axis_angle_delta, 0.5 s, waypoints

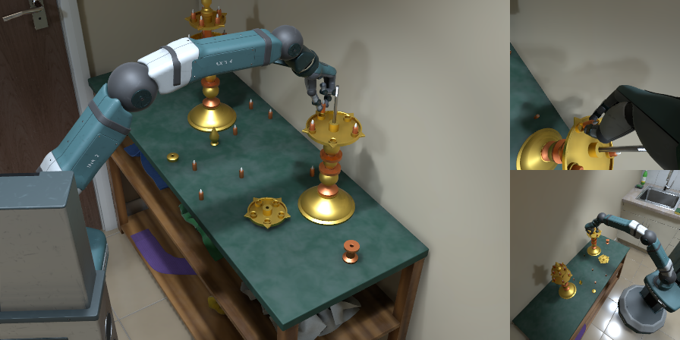R 386 -623 294, -13 -11 -99, 64 -77 0, 0, tips 15 37 124, 16 59 125, 7 45 63. Base. Camera -988 -404 1253, 76 -3 -65, -4 -100 0

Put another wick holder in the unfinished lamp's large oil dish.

position: -0.1 0.1 -0.9; rotation: 0.24 -0.77 0.59 0.1; gripper: 0.0; thumb: 0.1 1.3 -0.4; index: 0.2 -1.3 -0.5; middle: 0.0 0.0 0.0
base: 0.0 0.0 0.0
